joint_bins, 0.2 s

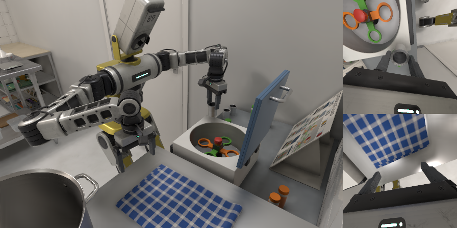R joints 87 68 -72 112 -85 105 -125, 390 -310 217, 0 0 -100, -17 -98 0, 110. L joints 96 40 -81 107 99 -102 -46, 407 150 230, -2 2 -100, -91 41 2, 47. Torso joints 398. Base. Camera 837 -663 714, -55 66 -51, 78 63 -3

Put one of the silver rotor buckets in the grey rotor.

127 128 128 129 127 127 128 255 127 92 122 100 123 135 141 86 130 128 128 128
